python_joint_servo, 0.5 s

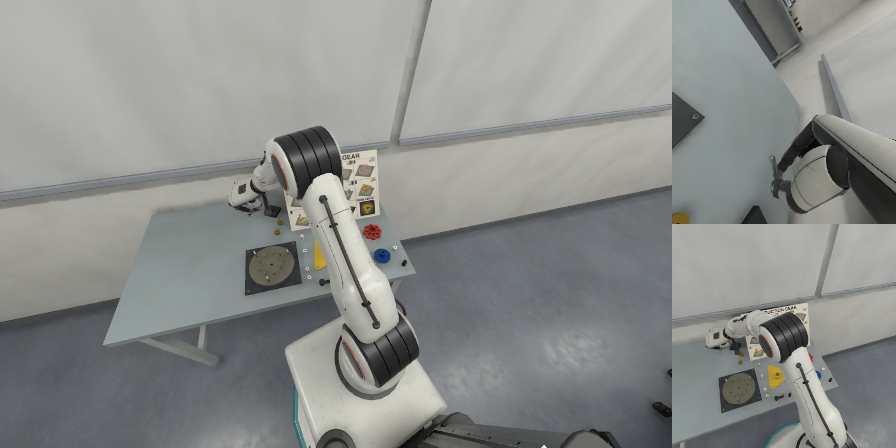R joints -3 39 94 -101 -30 57, 774 134 94, 38 -12 -92, 40 92 4, 3, tips 21 49 176, 23 82 178, 10 64 89, -15 61 80, -31 59 72. Torso joints 542. Camera 11 121 804, 56 -30 -77, -47 -88 0
arm.servo_j([-0.059, 0.673, 1.634, -1.761, -0.532, 0.993])
arm.gripper.move(0.003)
arm.move_thumb(0.021, 0.049, 0.176)
arm.move_index(0.023, 0.082, 0.178)
arm.move_middle(0.010, 0.064, 0.089)
arm.move_ring(-0.015, 0.061, 0.080)
arm.move_little(-0.031, 0.059, 0.072)
torso.move(0.542)

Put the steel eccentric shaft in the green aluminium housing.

arm.servo_j([0.006, 0.582, 1.679, -1.970, -0.910, 1.556])
arm.gripper.move(0.000)
arm.move_thumb(0.023, 0.066, 0.170)
arm.move_index(0.026, 0.066, 0.172)
arm.move_ring(-0.015, 0.062, 0.079)
arm.move_little(-0.030, 0.059, 0.072)
